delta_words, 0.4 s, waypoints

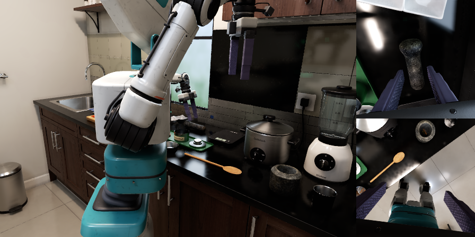R 200 79 797, 0 100 0, 6 0 -100, 128. L 105 431 1464, 27 95 -15, 66 -7 75, 52. Base. Camera 511, 1 29 96, 100 -2 0

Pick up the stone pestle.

L left 2 down 61 away 4 tipaway 1 cw 1 B500500500
